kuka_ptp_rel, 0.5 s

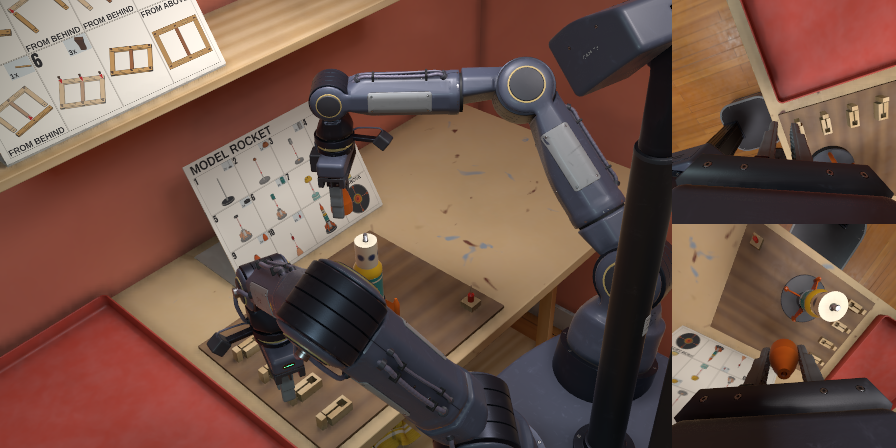R joints -10 50 35 60 -42 91 7, 547 -22 293, 0 0 -100, -58 82 0, 38. L joints 47 14 46 117 -36 58 -93, 370 280 190, 0 -1 -100, 93 -38 1, 17. Torso joints 539. Base. Camera -367 759 1167, 61 -51 -61, -69 -72 -8

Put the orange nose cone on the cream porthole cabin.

R: PTP_REL {A1 -2.39, A2 -1.80, A3 6.38, A4 2.91, A5 -1.51, A6 3.72, A7 -28.30}
R: GRIP(0.0)
L: PTP_REL {A1 0.06, A2 -0.16, A3 0.08, A4 -0.07, A5 0.19, A6 0.13, A7 -0.16}
SET_torso({t1 -1.1})
